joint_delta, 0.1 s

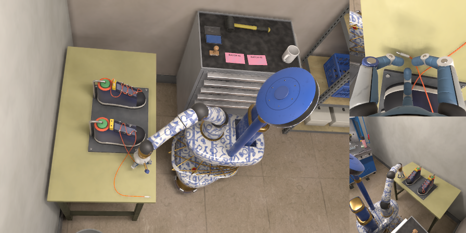R joints -28 33 7 80 -8 64 47, 519 284 31, 8 -1 -100, 98 -17 8, 19, tips 0 -18 133, 15 9 133, -16 9 133. Torso joints 350. Base. Camera 627 930 1962, -14 -44 -89, -99 -2 17

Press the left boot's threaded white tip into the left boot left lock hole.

R500499500501500499500499t500501500i501499500m500500500 B500500500
